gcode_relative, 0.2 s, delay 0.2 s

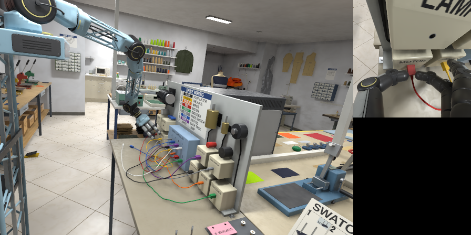R 730 387 65, 64 -31 -70, -22 -95 22, 13, tips 0 -20 158, 30 95 176, 0 16 161, -30 95 176. Base. Camera 230 -982 565, 43 87 -24, 90 -41 11

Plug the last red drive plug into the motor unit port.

G91 G1 X-5.9 Y0.2 Z1.4 A0.0 B0.0 C0.0 S0.0
M100 (base) 0.1 0.0 0.0
